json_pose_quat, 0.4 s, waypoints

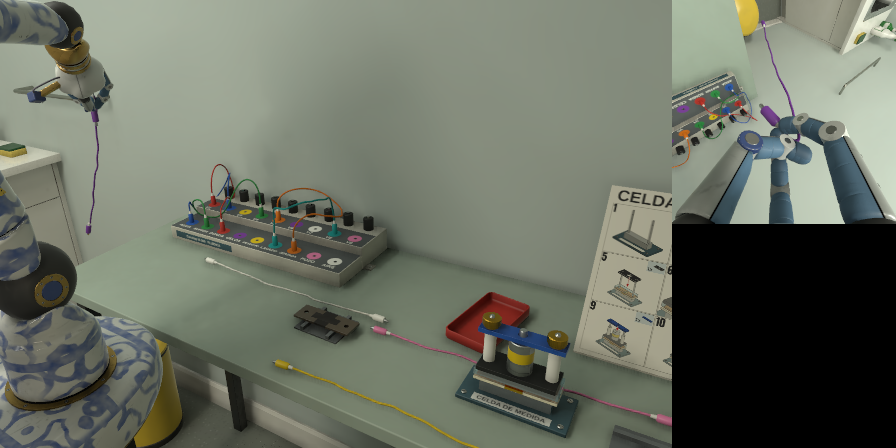R 407 309 405, 47 58 -66, 42 51 75, 8, tips 0 21 117, 7 -2 141, -8 -3 141. Base. Camera -261 -752 626, 75 52 -41, 55 -83 -5
{"arm": {"position": [0.407, 0.309, 0.405], "rotation": [0.137, 0.307, 0.859, 0.387], "gripper": 0.008, "thumb": [0.000, 0.021, 0.117], "index": [0.007, -0.002, 0.141], "middle": [-0.008, -0.003, 0.141]}, "base": [0.000, 0.000, 0.000]}

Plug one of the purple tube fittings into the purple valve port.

{"arm": {"position": [0.507, 0.228, 0.329], "rotation": [0.138, 0.310, 0.857, 0.388], "gripper": 0.009, "thumb": [0.000, 0.022, 0.117], "index": [-0.008, -0.004, 0.132], "middle": [0.007, -0.003, 0.133]}}
